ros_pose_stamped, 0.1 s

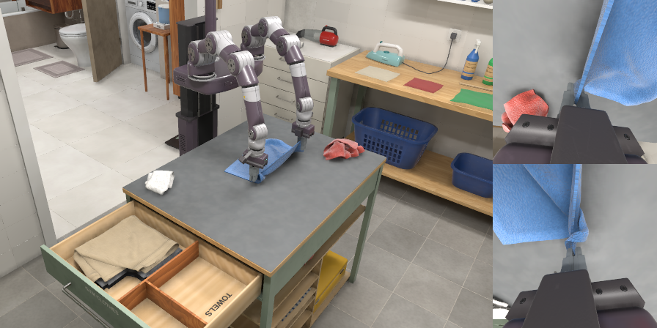R 463 -310 885, -4 2 -100, 98 18 -4, 3. L 488 35 901, 0 10 -100, -100 1 0, 7. Base. Camera 1362 -1584 1911, -51 69 -52, 79 61 4
right_pose: {position: {x: 0.4632, y: -0.3097, z: 0.8847}, orientation: {x: -0.639, y: -0.769, z: 0.007, w: 0.021}}
right_gripper: {position: 0.0035}
left_pose: {position: {x: 0.4881, y: 0.0349, z: 0.9014}, orientation: {x: -0.704, y: 0.708, z: 0.035, w: 0.034}}
left_gripper: {position: 0.0071}
base: {forward: 0.0000, left: 0.0000, turn_left: 0.000}

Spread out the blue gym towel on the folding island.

right_pose: {position: {x: 0.4705, y: -0.3111, z: 0.8775}, orientation: {x: -0.641, y: -0.767, z: 0.009, w: 0.018}}
right_gripper: {position: 0.0000}
left_pose: {position: {x: 0.4988, y: 0.0356, z: 0.8904}, orientation: {x: -0.704, y: 0.708, z: 0.030, w: 0.035}}
left_gripper: {position: 0.0000}
